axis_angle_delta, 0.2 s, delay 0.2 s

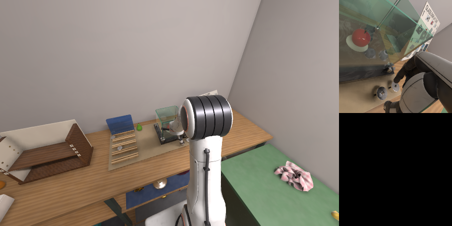R 564 -205 73, -6 -14 -99, 69 -72 5, 34, tips 21 28 177, 21 105 178, 9 61 105, -14 57 94, -31 56 85. Base. Camera 23 125 791, 76 -28 -59, -35 -94 0

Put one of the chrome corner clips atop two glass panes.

position: 0.8 1.0 -3.3; rotation: -0.02 -0.06 -1.00 6.4; gripper: 3.4; thumb: 0.0 0.0 0.0; index: 0.0 0.0 0.0; middle: 0.0 0.0 0.0; ring: 0.0 0.0 -0.1; little: 0.0 0.0 0.0
base: 0.0 0.0 0.0
